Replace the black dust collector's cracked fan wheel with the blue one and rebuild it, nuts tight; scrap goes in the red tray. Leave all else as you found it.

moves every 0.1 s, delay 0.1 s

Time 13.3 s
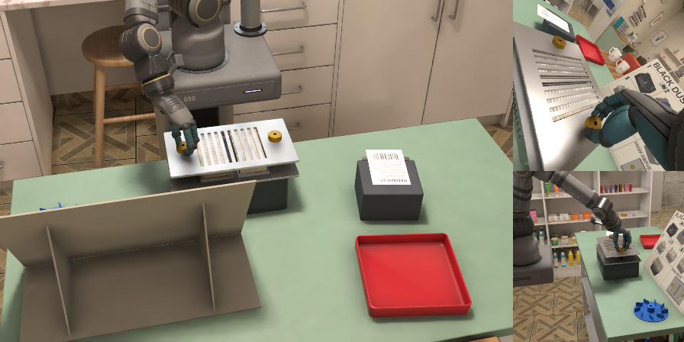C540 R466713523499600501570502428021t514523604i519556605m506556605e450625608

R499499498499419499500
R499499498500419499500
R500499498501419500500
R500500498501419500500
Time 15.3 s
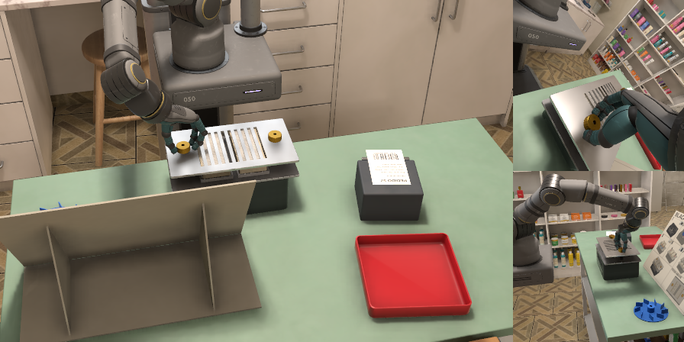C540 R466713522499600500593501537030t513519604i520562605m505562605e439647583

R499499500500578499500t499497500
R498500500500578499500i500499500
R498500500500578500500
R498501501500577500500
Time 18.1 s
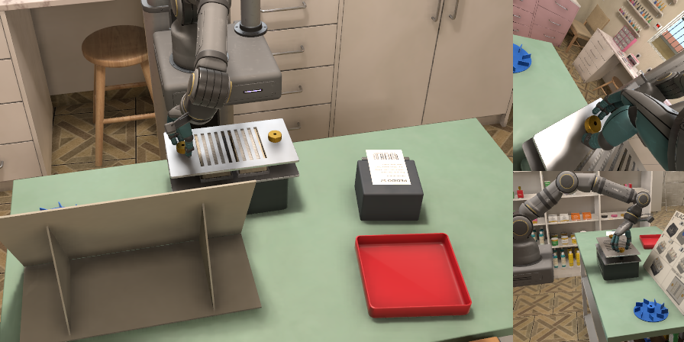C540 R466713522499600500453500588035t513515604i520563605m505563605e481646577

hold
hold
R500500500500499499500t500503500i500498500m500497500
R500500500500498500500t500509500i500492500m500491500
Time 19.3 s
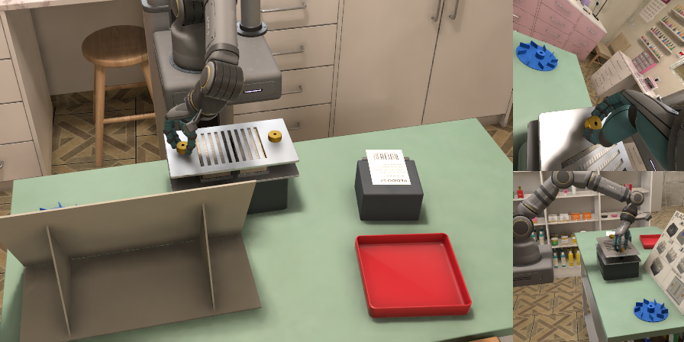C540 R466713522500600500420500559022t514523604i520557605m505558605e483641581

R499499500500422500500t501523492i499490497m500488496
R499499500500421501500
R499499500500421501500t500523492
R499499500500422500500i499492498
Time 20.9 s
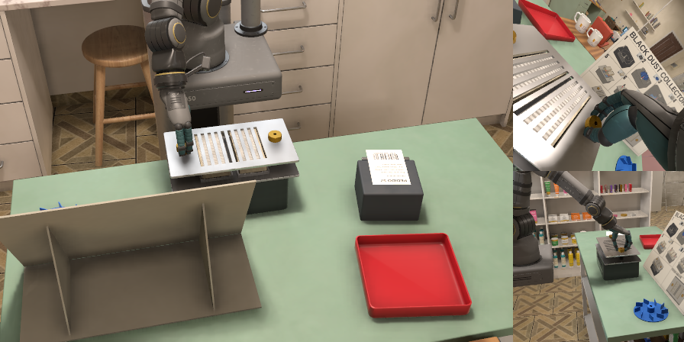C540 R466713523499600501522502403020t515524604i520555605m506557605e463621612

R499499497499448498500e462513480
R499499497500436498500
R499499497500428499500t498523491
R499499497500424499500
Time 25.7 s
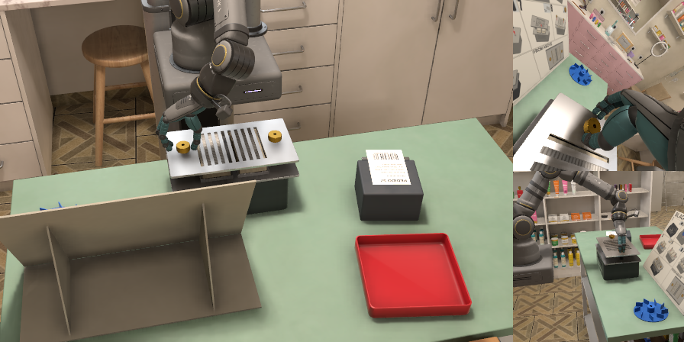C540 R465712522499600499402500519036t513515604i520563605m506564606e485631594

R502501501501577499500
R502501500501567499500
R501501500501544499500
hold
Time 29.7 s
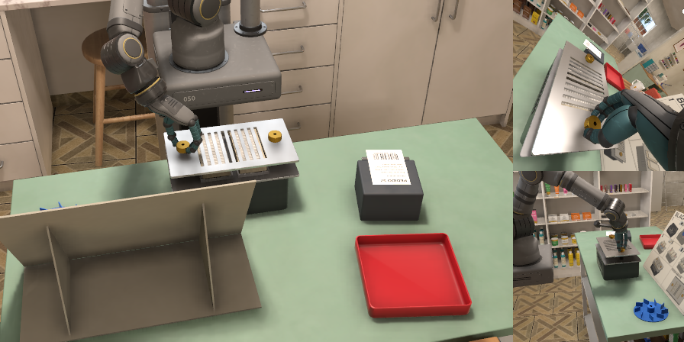C540 R466713523500600500595500470021t514522604i520555604m505556605e447630599

R499500498501422500500
R500500498501422501500
R500500499501423501500
R500500499501432501500
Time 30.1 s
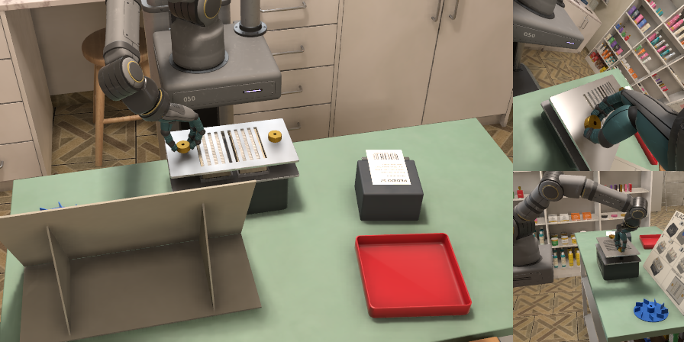C540 R466712523500600499585500553021t514523604i520556605m506557605e443643584

R500500499502453501500t497521492
hold
hold
hold
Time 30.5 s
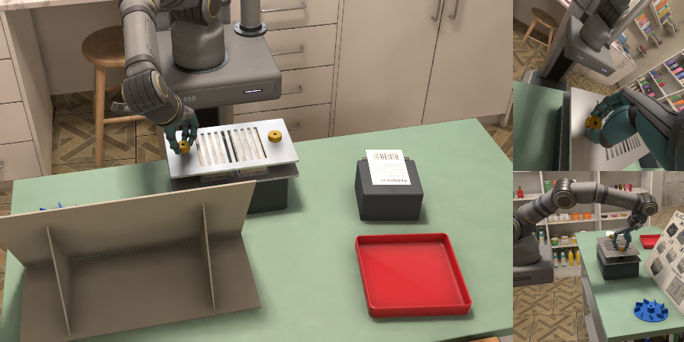C540 R466713523501600500549500587021t513524604i520556605m506557605e448652575

hold
R501499499500501500500t499517495i499492498m499491497
R501499499500504500500t499507498i499497499m500496499
R501500499500513501500t500499500i500501500m500501500
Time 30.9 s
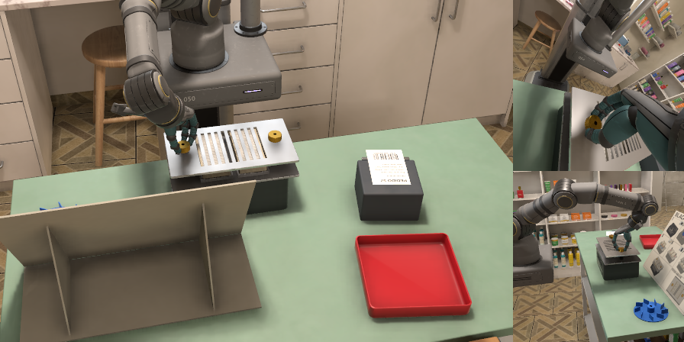C540 R466713523501600500548500588021t513523604i520556605m506558605e449652574

R501500499500525501500t500499500
R501500500500544501500t500498500i500501500m500502500
R500500500500560500500t500498500i500502500m500502500
R499499500501571500500t500495500i500504500m500505500
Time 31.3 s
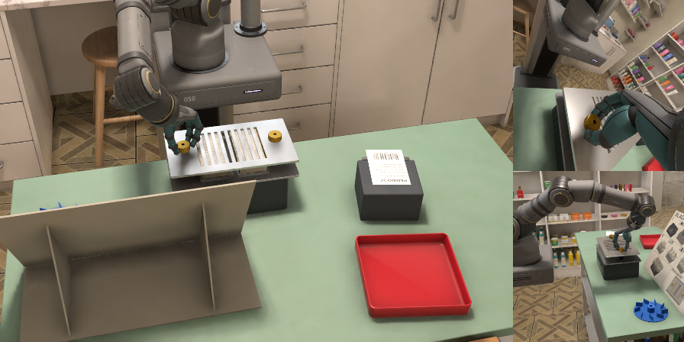C540 R466713522500600499572501569026t513521604i520559605m506559605e446649577

R499499500501576499500t500494500i500505500m500503500
R499499501501577499500i500503500
R498499501500578499500t500498500m499501500
R498500501500578499500
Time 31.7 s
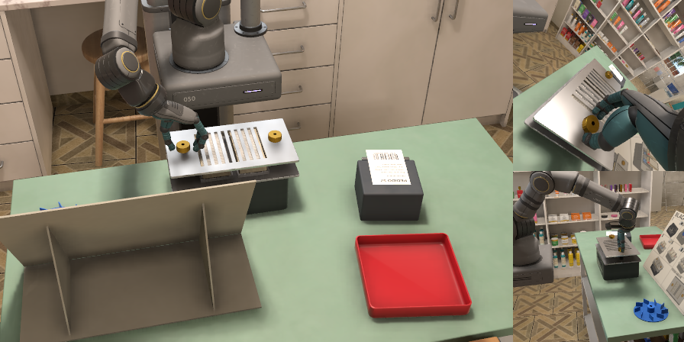C540 R467712522500600500600500496035t512515604i520563605m506563605e443637590

R498500500500579500500
R498501501500579500500
R497501501500576500500
R497500501500564500500t500500501
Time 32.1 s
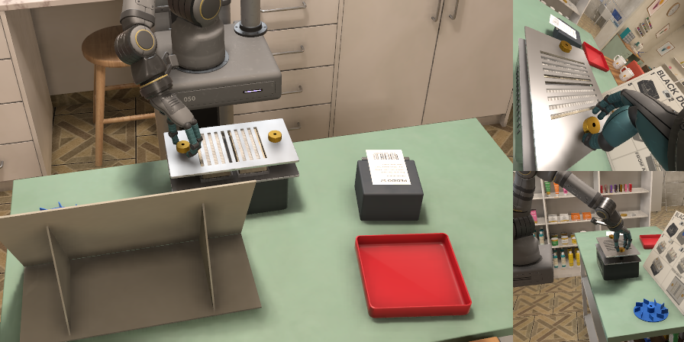C540 R466713522499600501562501422035t512515604i520563605m505564605e452625605

R498499500499549500500
R500498499499538500500
R501498499499533500500
R501499499499531500500
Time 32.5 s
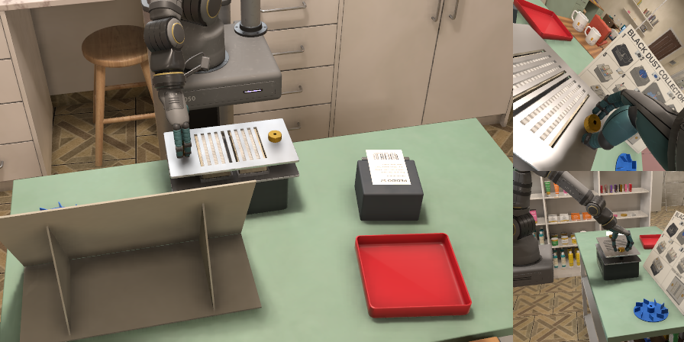C540 R466713523500600501511502401036t512515605i520563605m505564605e463621612

R501499499499531500500e520499503
R500499499499533500500
R500498498499534500500
R499497498498536501500e519502496
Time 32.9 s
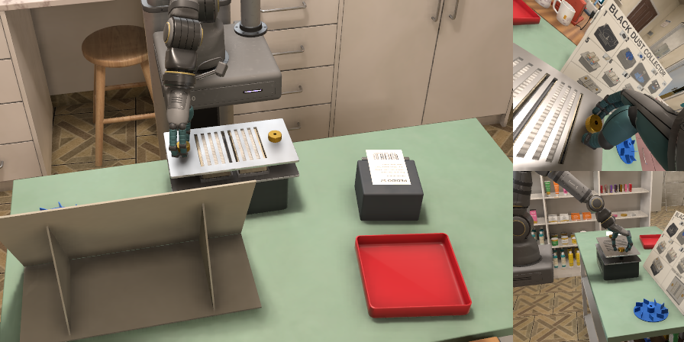C540 R466713523500600502482502402035t512515605i520563605m505564605e469621613

R499498497498541501500
R499498498499553501500
R499498498499565501500
R500499499499573501500
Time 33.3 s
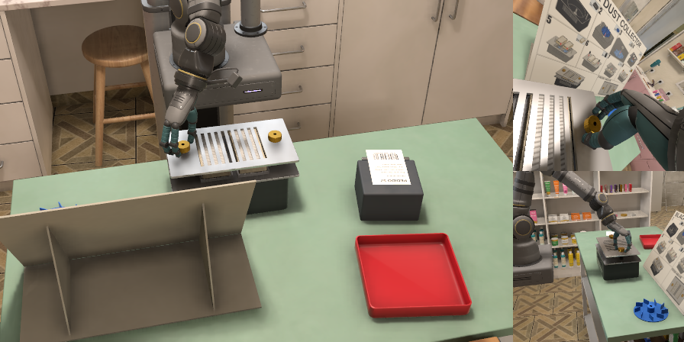C540 R466713523501600501435501424035t512515605i520563605m505564605e475622610

R501500500500577501500
R502501500500578500500
R502501501500578500500
R502502501501578499500
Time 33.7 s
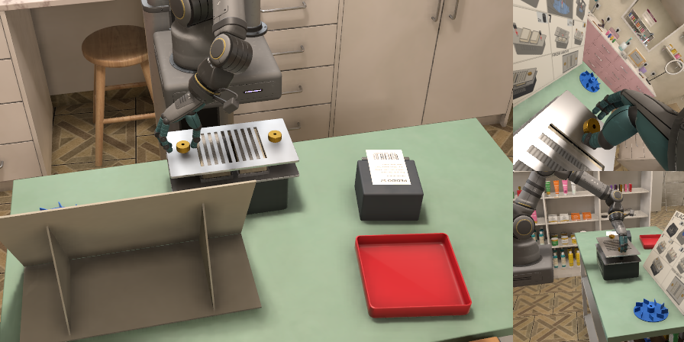C540 R465712522500600499400500498035t512515605i520563605m505564605e485629598

R502502501501577499500
R502502501501577499500
R502502500501566499500
R501501500501544499500
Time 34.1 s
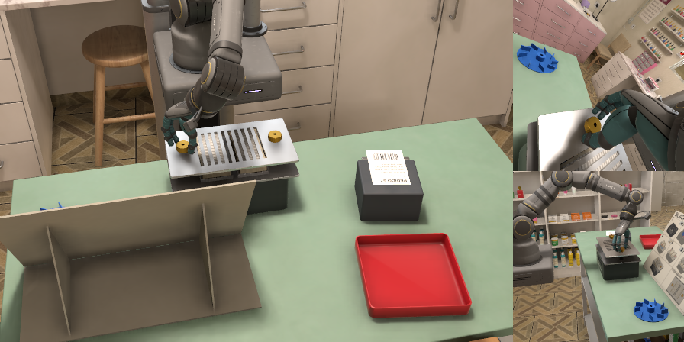C540 R466712522499600499432500573035t512515605i520563605m505564605e489642583

hold
hold
hold
hold
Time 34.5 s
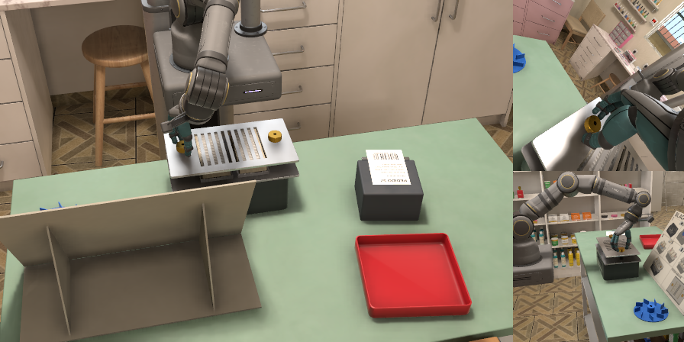C540 R466712522499600500455500589035t512515605i520563605m505564605e486648576

Rt500503500i500498500m500497500
R500500500500499499500t500506500i500493500m500492500
R500500500500498499500i500490500m500490500
R499500500500495500500t500506500i499496501m500495500
R500500500500488500500t500506499i499500500m500500499
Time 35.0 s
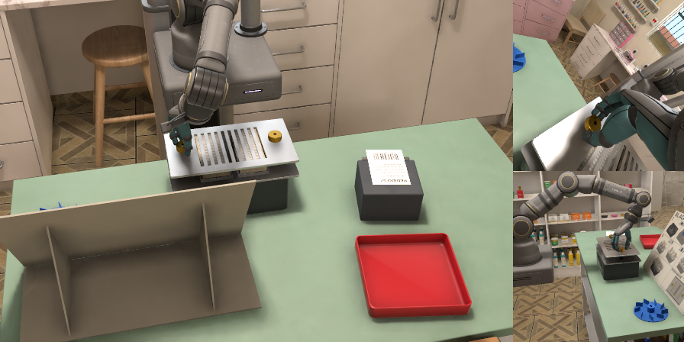C540 R466712523500600500455500589026t512520605i521558605m505558606e486648576

R500500499500478500500t500504499i499497499m500496499
R500500499500460500500t501513496i499492497m500491497
R499499500500443500500t502520493i499487496m500487495
R499499500500430500500t502523491i498487496m500486494
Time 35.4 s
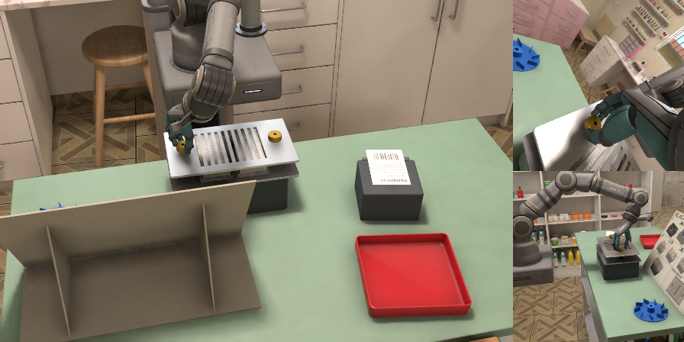C540 R466713523500600500437500578022t513522605i520557605m505557606e488645579

R499499499500424500500t502523492
R499499499500423501500i498489497
R500499499500422501500m499488495
R500499499500422500500t502524491i499490497m499489496
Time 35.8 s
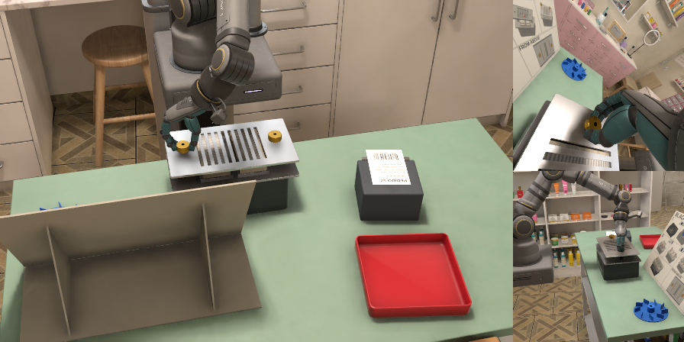C540 R466713523500600500401500511021t513522605i519554605m505555605e488633594

R500499500500423500500
R500499500500427500500
R500500500500432500500
R500500500500441500500
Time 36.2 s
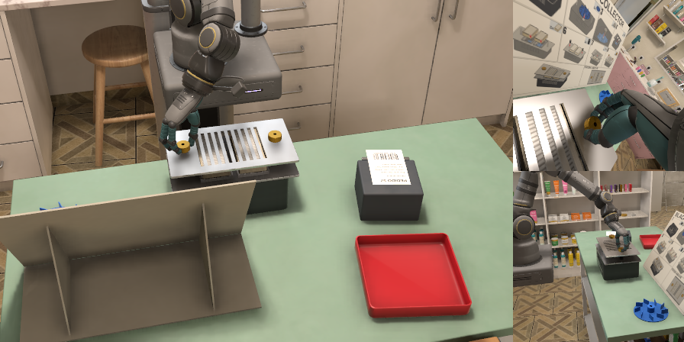C540 R466713523500600500426500433020t513522604i520554605m504555605e478623608

R499499500499452500500
R499499499499462500500
R499499499499468500500e481499502
R498500499499470500500t500523492
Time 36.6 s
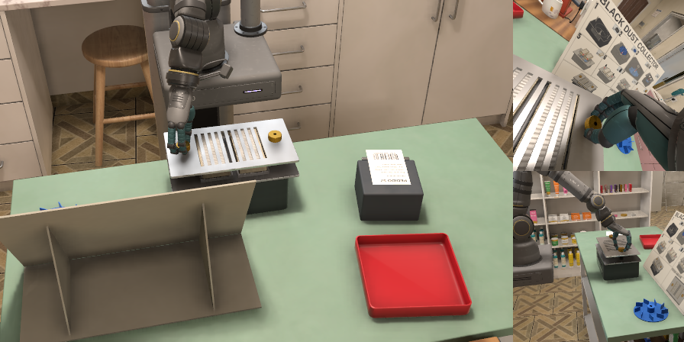C540 R466713523500600501476501403020t513523604i520555605m504556605e471621613

R498500499500468500500
R498500499500464500500
R499499498500462500500e476504492
R499499498499460499500
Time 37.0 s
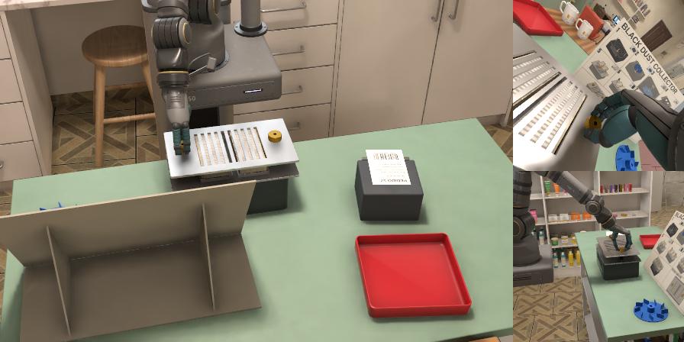C540 R466713523500600501509501400020t513523604i520555605m504556605e465621613

R499499498499453499500
R499499498499441499500
R499499498500431499500
R499499498500425499500t499523492
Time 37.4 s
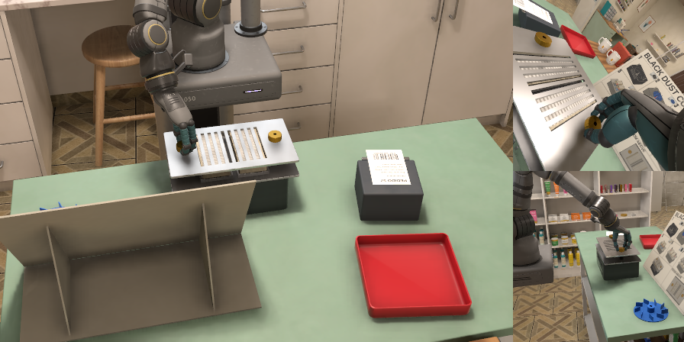C540 R466712523499600501555501417020t513522604i520555605m504555605e456623608

R499500498500423499500
R499500499500422500500
R499501499501422500500
R499501499501422501500
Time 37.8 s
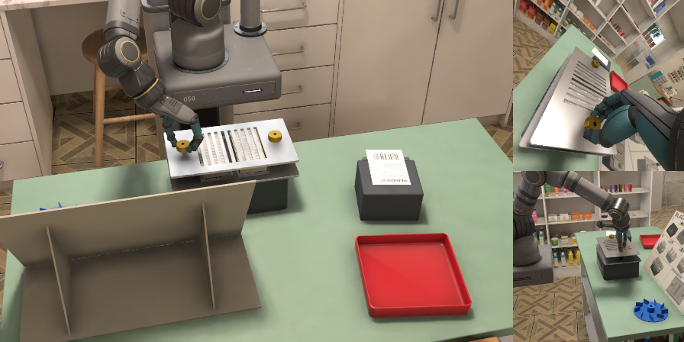C540 R466712523500600499599500484020t513522604i520554605m504555605e445633595

R499501498501422501500
R499501498501422501500t498524491
R499500498501435501500
R500498499501458501500
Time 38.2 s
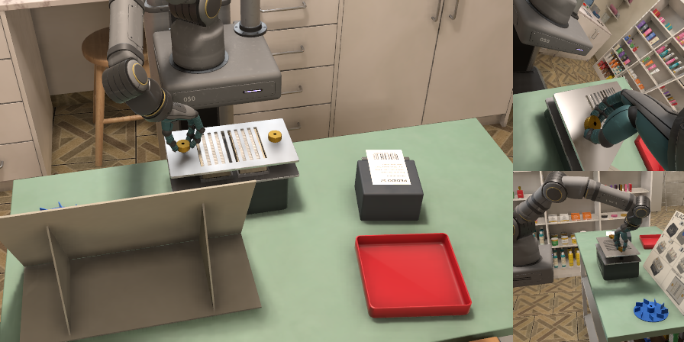C540 R466712523501600499583500556020t513522604i520555605m504555605e445647580

R500497499501479502500
hold
hold
Rt501522492m500487494
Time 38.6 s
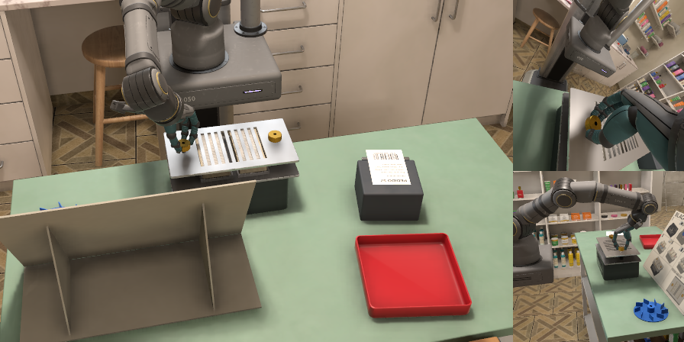C540 R466711523501600499549500587020t511523604i520555605m504557606e449651575

hold
hold
hold
hold
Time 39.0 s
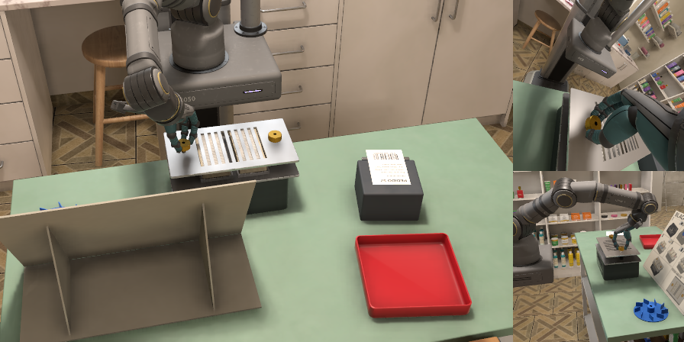C540 R466711523501600500548500588020t511523604i520555605m504557606e449651575

hold
R500496499
R500491499
R501484499
R497480500501502501500
R483479498501513501500t503522493
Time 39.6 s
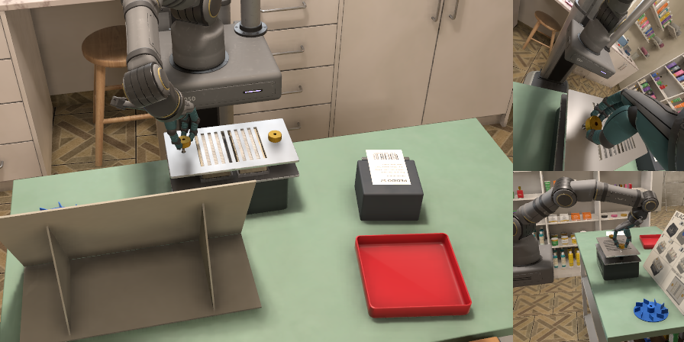C540 R466708522500600500548500588020t510523604i520555605m504557606e450651575

R465483495500527500500
R450500493500540500500
R444519491500549500500
R449540492500553500500t505522492
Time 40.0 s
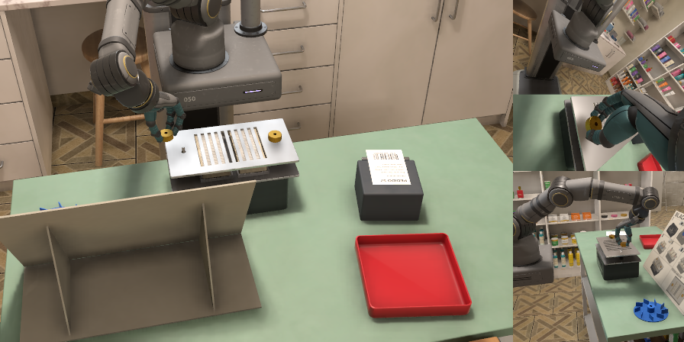C540 R456705521500600500571500570020t510523604i520555605m504557605e446650577

R458554493500554500500
R469564496500554500500
R478568497500554500500
R487567499500552500500
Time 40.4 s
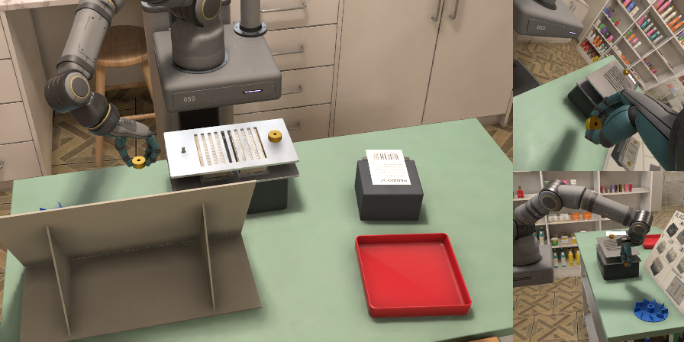C540 R443722519500600500598500519020t511523604i520555605m504556605e435651582

R492562500500547500500
R496549501500533501500
R498534501
R500520500
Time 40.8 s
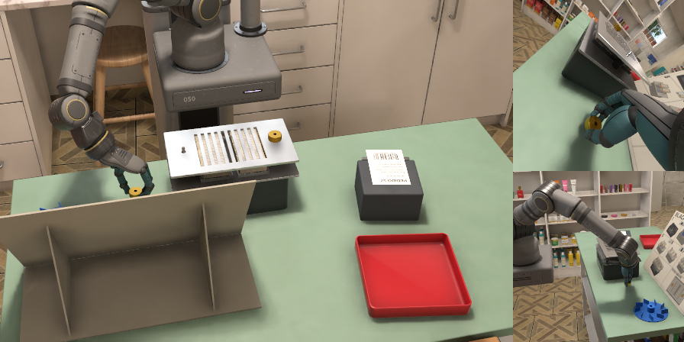C540 R440740519500600501596500472020t512523604i520555605m504556605e430651586

R501511500499502500500
R501506500
hold
hold
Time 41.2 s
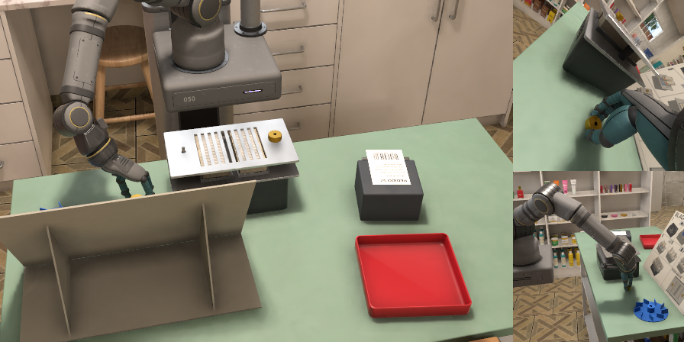C540 R440744519500600500595500468020t512523604i520555605m504556605e429653586

hold
R500500500t501512497i499494498m500494498
R500499500t500501500i500500501m500499500
R500495500t500499500i500501500m500501500
R500491500t500499500i500502500m500502500
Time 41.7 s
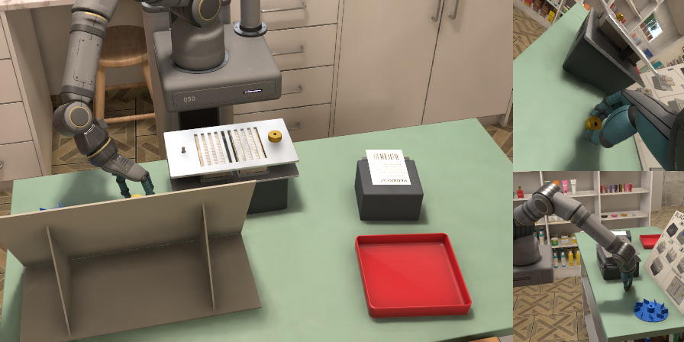C540 R440744519500600500595500468022t511521604i520556606m504557605e429652586

R500485500t500498500i500502500m500502500
R501478500500503500500t500498500i500503500m500503500
R503465498500519500500t501492500i500508500m500508500
R506452497500538500500t501487500i500513500m501513500
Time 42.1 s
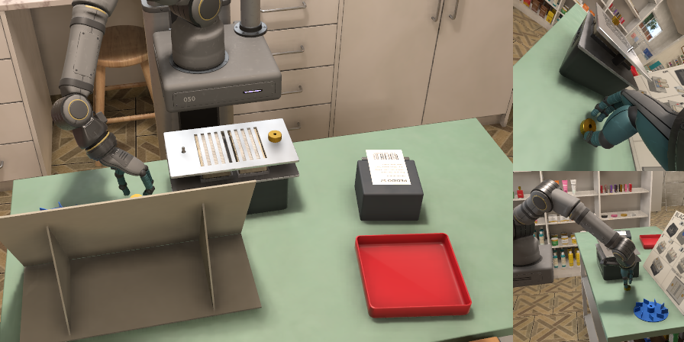C540 R440739519500600500594500467027t511519604i520559605m504560605e430650587

R512444494500553500500m501510500
R519443493500560500500
R527447491500562500500i500503500
R532452491500560500500
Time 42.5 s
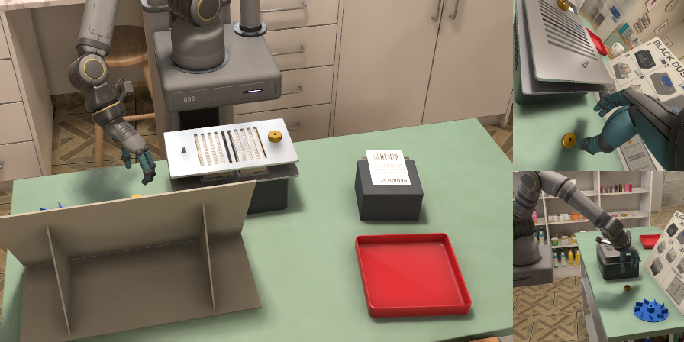C540 R444722517499600500563501422051t512507604i520570606m505571605e439635597

R533460492500554500500
R532467493499546499500
R531473494498540499500
R530477494498537499500
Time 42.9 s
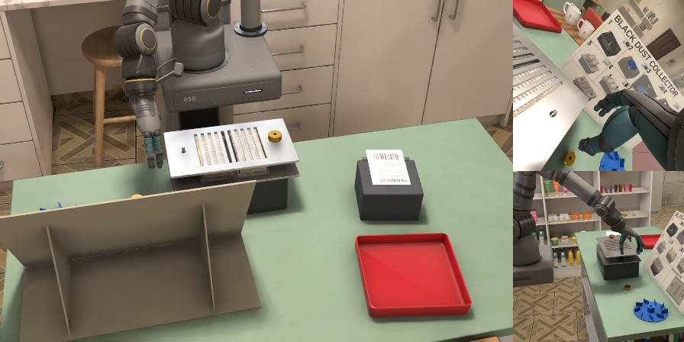C540 R453711515499600502515502401052t512507604i520571606m505571605e458624605

R532480496499536499500
R533481496499537500500
R533483498499537500500
R538483500499543501500
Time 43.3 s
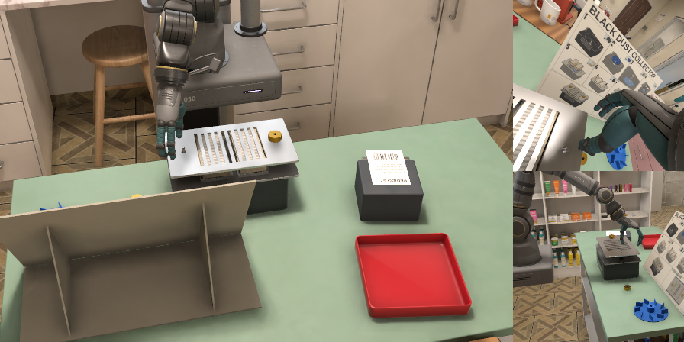C540 R464704514501600502471502404052t512507604i520571606m505571605e469622609

R546483502499552501500
R555485507499559501500
R559487512499563502500
R561492518499565501500
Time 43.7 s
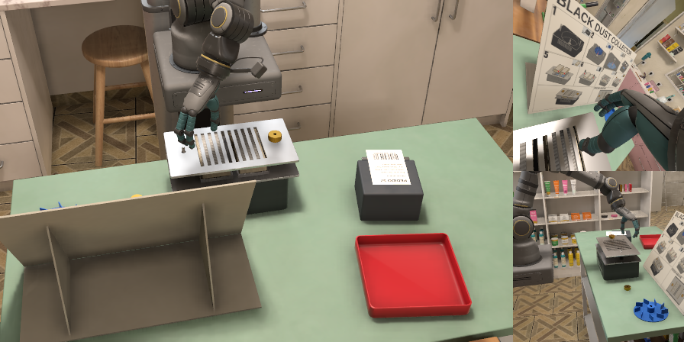C540 R476700514501600501431502428052t512507604i520571606m505571605e477624606

R561496523500565501500
R560502528500565500500
R558506533501565500500
R552513534502563500500
